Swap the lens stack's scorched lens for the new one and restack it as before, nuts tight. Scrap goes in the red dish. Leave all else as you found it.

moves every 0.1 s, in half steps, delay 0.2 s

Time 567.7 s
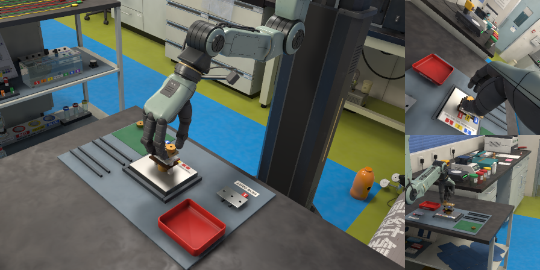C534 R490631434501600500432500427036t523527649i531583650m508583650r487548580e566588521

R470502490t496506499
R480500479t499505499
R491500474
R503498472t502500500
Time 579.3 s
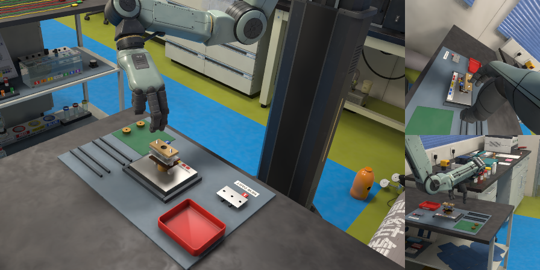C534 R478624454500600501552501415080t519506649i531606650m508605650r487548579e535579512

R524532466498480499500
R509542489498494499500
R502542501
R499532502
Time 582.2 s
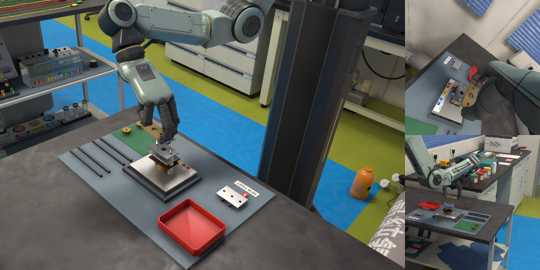C534 R481624443500600500565500424067t519512649i531598650m508598650r487550569e532576505

R412514527501552502500
R412520527501552502500
R411524525501550502500
R413530524501550502500
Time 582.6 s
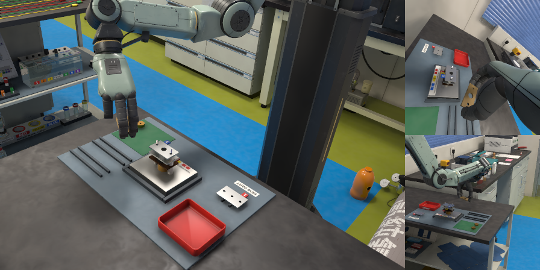C534 R460626449501600500527500404067t519512649i531598650m508598650r487552568e526574509

R416538526501548502500
R418544525501548502500
R423552523501546504500
R435560518501538504500
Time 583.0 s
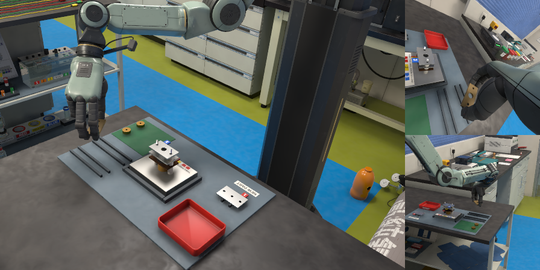C534 R441634455502600500489500401067t519512649i531598650m508598650r487552568e520571512

R448566515501530504500
R467562509501520504500
R485552504
R496538501501502502500
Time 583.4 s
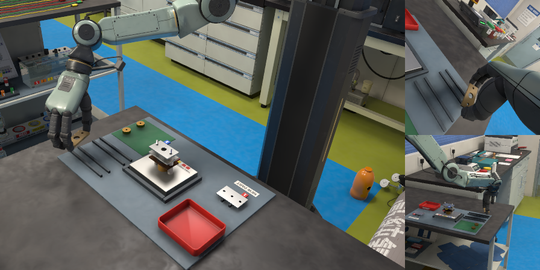C534 R427647459502600500463501407067t519512649i531598650m508598650r487552568e513566512

R500524500
hold
hold
R502502499
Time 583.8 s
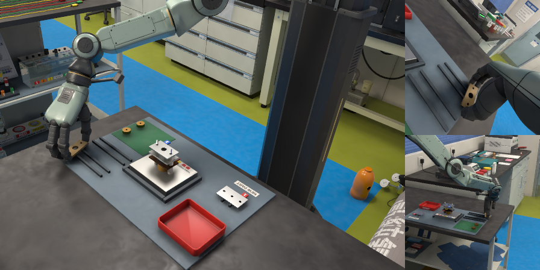C534 R426654459501600500461501408067t519512649i531598650m508598650r487552568e508561511

hold
Rt501511499i499494500m500495499
Rt500504500i500498500m500498500
R500502500t500499500i500501500m500501500
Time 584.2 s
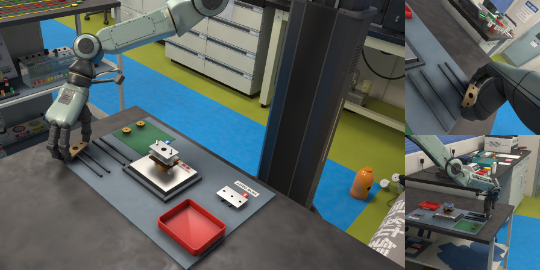C534 R426654459501600500461501408067t519512649i531598650m508598650r487552568e508561511

R500500500
Ri500501500m500501500
Rt500499500i500501500m500501500
R500498500t500497500i500503500m500503500
R500486500t500495500i500506500m500505500r500498503
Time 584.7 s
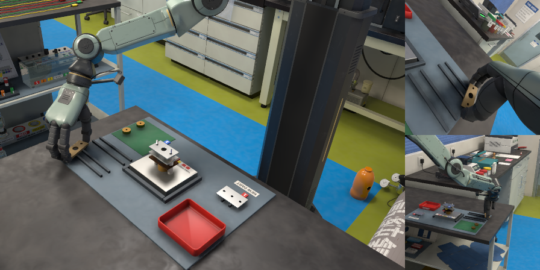C534 R426654459501600500461501408071t519510649i531600650m508600650r487552568e508561511

R500474500t500497500i500505500r500497507
R500472500t500499500r500497508
R500476500t500501500r500499507
R502488499r500500505
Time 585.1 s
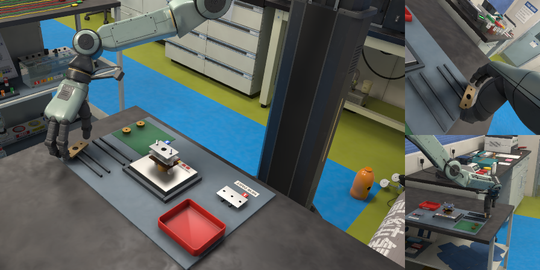C534 R426651459501600500461501408080t519506649i531605650m508605650r487549573e510563511

R500496500r500500503
hold
hold
hold
R500488500t500502500i500498500m500499500
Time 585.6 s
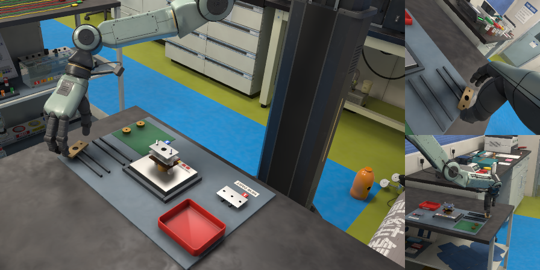C534 R426648459501600500461501408079t519507649i531605650m508605650r487549579e511564512

R506472498500498500500t501504500m500498500
R523452494500488500500t500501500m500499500
R542440488500476500500
R561440481500464500500t500499500
